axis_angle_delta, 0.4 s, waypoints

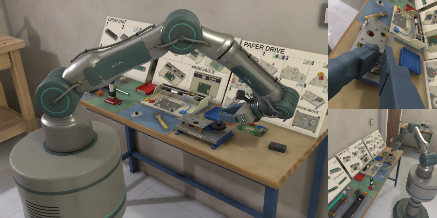R 324 -447 122, 41 79 -45, 91 -35 21, 7. Base. Camera -819 -651 741, 83 31 -46, 32 -94 -6

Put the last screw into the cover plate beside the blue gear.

position: -0.7 9.0 -0.5; rotation: 0.01 0.02 1.00 26.5; gripper: 0.5
base: 0.0 0.0 0.0
